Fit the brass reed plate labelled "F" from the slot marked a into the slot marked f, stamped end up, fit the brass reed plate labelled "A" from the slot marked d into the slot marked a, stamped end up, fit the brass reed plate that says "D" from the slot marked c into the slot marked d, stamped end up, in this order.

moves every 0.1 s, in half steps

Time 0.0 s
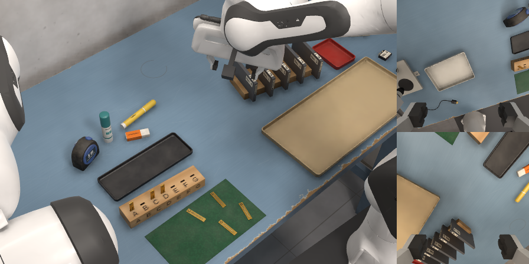C548 R525721491494600496403495525080e611632415 L396701426502599510593495537080e458633320

hold
R493504495500502502500
R483510484498506502500
R466520465495512503500
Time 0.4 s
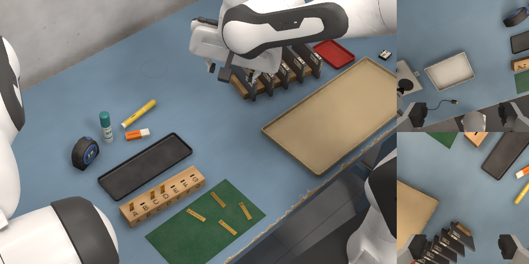C548 R522723489493600495404495529080e611632416 L396701426502599510593495537080e458633320

R447530447493518505460
R435538436493522507460
R428540431492524509462
R427542426490524508500
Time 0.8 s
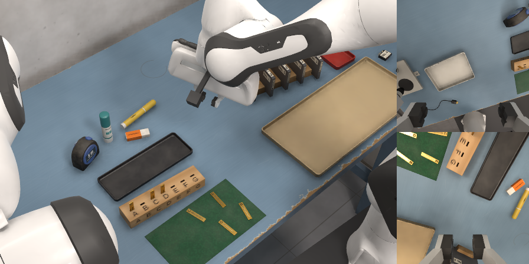C548 R508731474487599491411492545022e607632418 L396701426502599510593495537080e458633320

R425542426490522508500
R425544426491522506500
R425542426489524506500
R426542428488522508500
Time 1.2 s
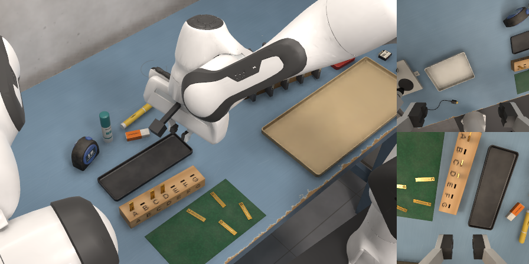C548 R492740457481597486421494561022e598633422 L396701426502599510593495537080e458633320

R426546430488522508500
R430550431488522508500
R431554435488522508500
R438558443489522506500
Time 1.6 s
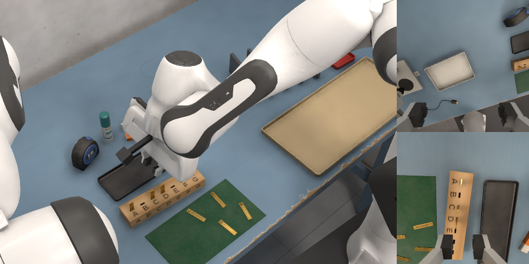C548 R479750444475595482432496573022e585637429 L396701426502599510593495537080e458633320

R445562450489520506500
R458556463491514504500
R474542478495508503500
R487524491497504504500
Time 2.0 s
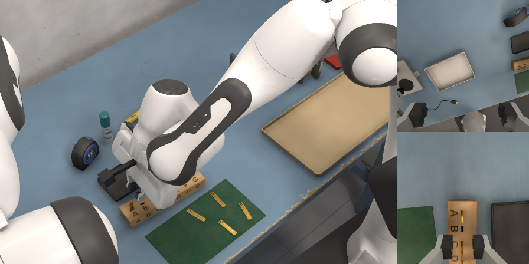C548 R470762435472594479440500580022e573643434 L396701426502599510593495537080e458633320

R496510497
hold
hold
R496512497
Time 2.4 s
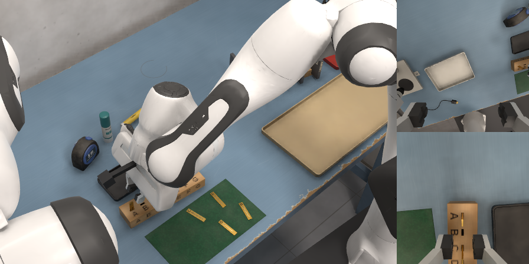C548 R470763435470593478441500581022e572644434 L396701426502599510593494537080e458633320

R493524495
R489532492e472516498
R489534492e469518492
R489532492e473516495
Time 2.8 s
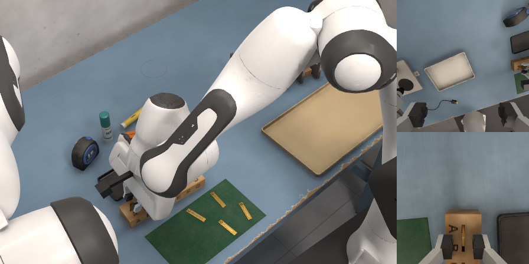C548 R468770433471593478441500580022e567647434 L396701426502599510593494537080e458633320

R493524496e478514498
R496512497
R498504498
hold
R500500502500500500478
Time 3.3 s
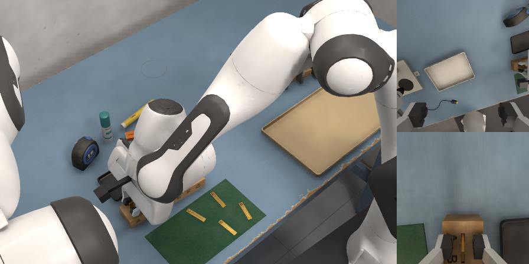C548 R467773433470593478441500581022e564649434 L396701426502599510593494537080e458633320

hold
hold
hold
hold
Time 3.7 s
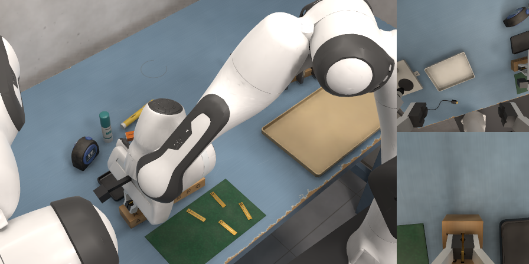C548 R467773433470593478441500581002e564649434 L396701426502599510593494537080e458633320

hold
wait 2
R500484500
R500468500
R500452500
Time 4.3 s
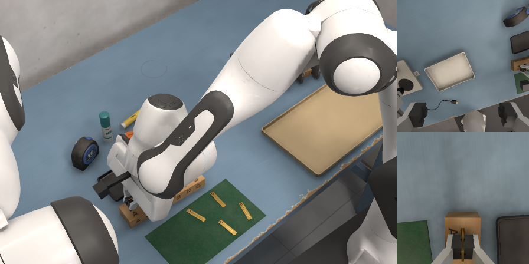C548 R467768433470593478441500581002e566647433 L396701426502599510593494537080e458633320

R504446501
R516440509
R533444521
R555464539
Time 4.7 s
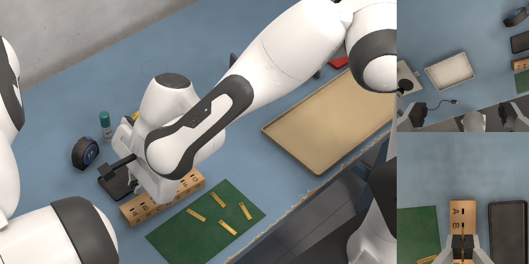C548 R472756436470593479441499581002e576641430 L396701426502599510593494537080e458633320

R577486554
R588500560
R586506560
R572524549
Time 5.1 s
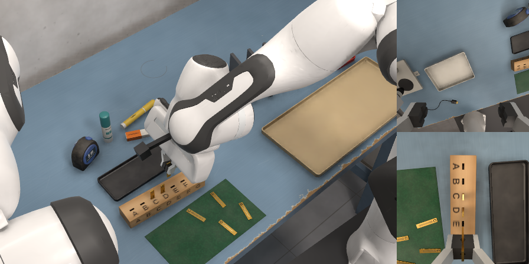C548 R490756449470593478441499580002e587636428 L396701426502599510593494537080e458633320

R553542539
R530550522
R513544509 L500500500
R504530501
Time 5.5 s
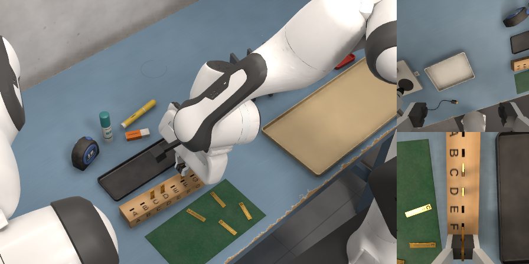C548 R495765453470593478441500581002e584638431 L396701426502599510593494536080e458633320

R500514500
R500504500
hold
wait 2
R500502500
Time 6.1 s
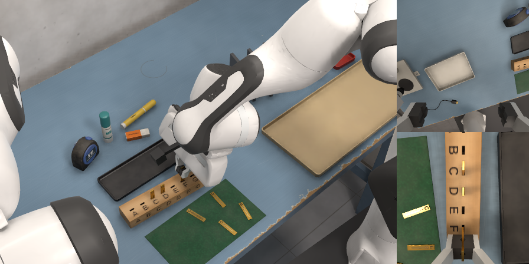C548 R495766453470593478441500581002e583638432 L396701426502599510593494537080e458633320

R500506500
R500510500
R500512500
R500512500
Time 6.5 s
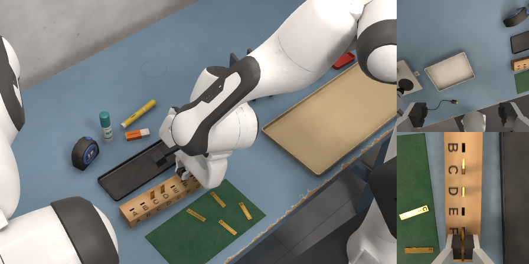C548 R495769453471593478441500581002e581639432 L396701426502599510593494537080e458633320

R500512500
R500510500
R500510502
R500512500
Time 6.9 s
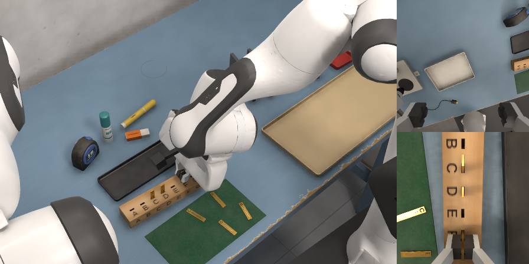C548 R495771453470593478441500581002e579640434 L396701426502599510593495537080e458633320

R500512500
R500510500
hold
hold
R500500500
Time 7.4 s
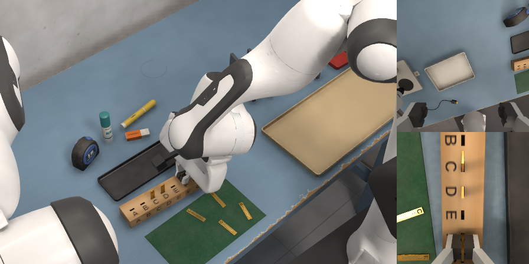C548 R495773453470593478441500581002e578641435 L396701426502599510593494537080e458633320

hold
hold
hold
hold
hold
R500500500500500500519
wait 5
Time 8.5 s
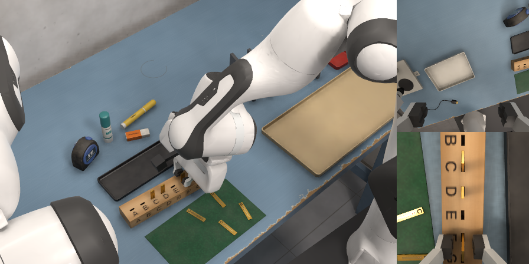C548 R495773453470593478441500581021e578641435 L396701426502599510593494537080e458633320

hold
hold
R502490500
R504478503
R498464500502500498500
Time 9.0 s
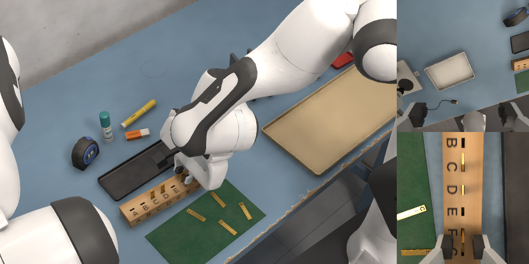C548 R496769454471593478441500581021e580640433 L396701426502599510593494537080e458633320

R487458491
R470470478
R455490469
R458502473
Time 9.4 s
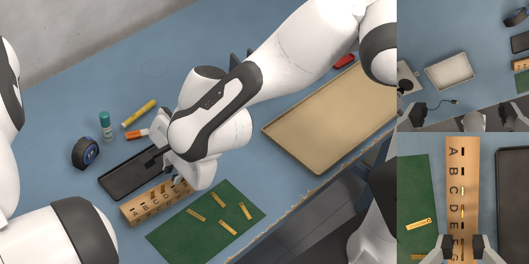C548 R489764449471594479441500581021e581639431 L396701426502599510593494537080e458633320

R475502483500500500500
R489500492
hold
hold
hold
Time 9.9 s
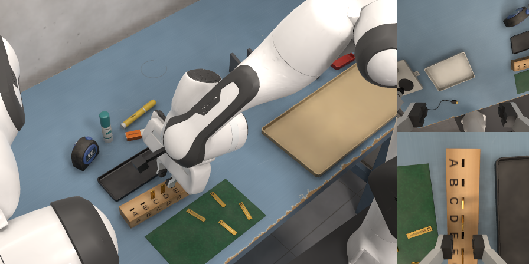C548 R486765447472594479441500581021e579639431 L396701426502599510593494537080e458633320

R498510500
R495518497
R493528495500502500500
R491528494
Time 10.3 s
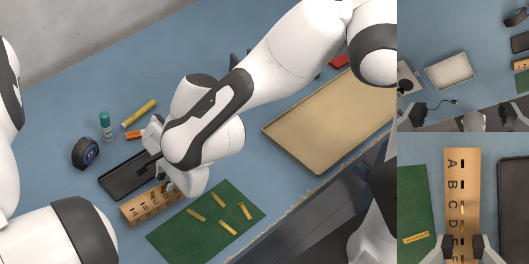C548 R486768446471594479441500581021e576641432 L396701426502599510593495537080e458633320

R493528495
R493520496
R496512497
hold
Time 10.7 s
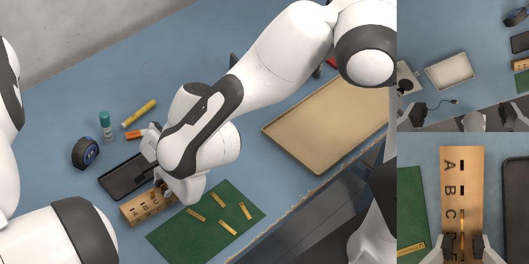C548 R484773445471594479441500581021e572643434 L396701426502599510593495537080e458633320

hold
R500498500500500500479
hold
hold
hold
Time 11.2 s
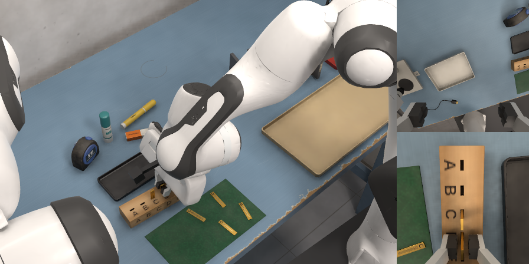C548 R484773445471594479441500581003e572643434 L396701426502599510593494537080e458633320

hold
hold
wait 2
R500486500
R500470500
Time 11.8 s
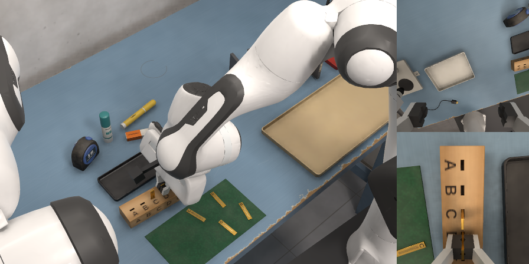C548 R484772445471594479441500581002e573643434 L396701426502599510593494537080e458633320

R500454500
R498448498
R487442491
R473444482
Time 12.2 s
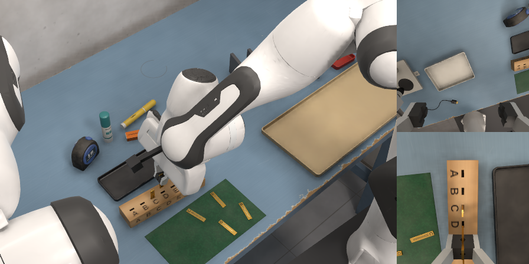C548 R483761444471594479442500581002e580639429 L396701426502599510593494537080e458633320

R450462466
R432488454
R434520454
R452540466
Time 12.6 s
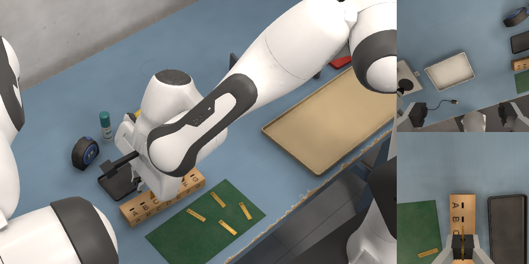C548 R471757436472594480442500581002e575641429 L396701426502599510593495537080e458633320

R473546482
R489542494
R498530500
R500516500
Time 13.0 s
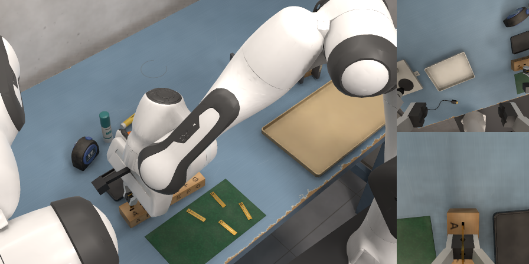C548 R467765433472594479441500581002e568645431 L396701426502599510593495537080e458633320

hold
hold
hold
hold
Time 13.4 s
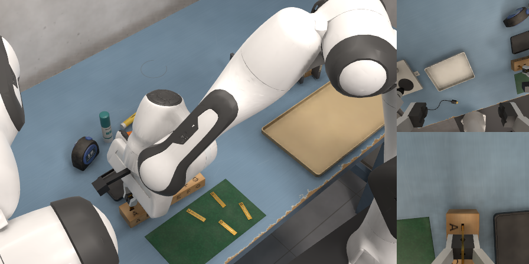C548 R467766433471594479441500581002e568646431 L396701426502599510593494537080e458633320

R500502500
R500506500
R500510500
R500512500
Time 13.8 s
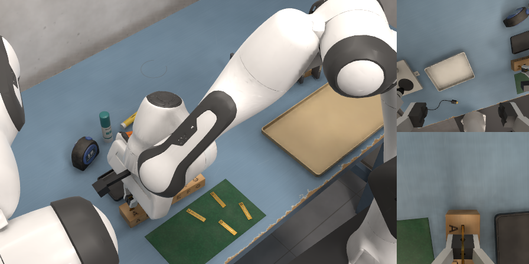C548 R467768433471594479441500581002e567646431 L396701426502599510593494537080e458633320

R500512500
R500510500
R500510500
R500512500
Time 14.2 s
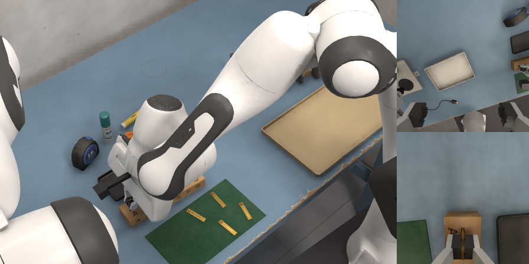C548 R467770433471594479441500581002e565647432 L396701426502599510593495537080e458633320

R500512500
R500510500
R500510500
hold
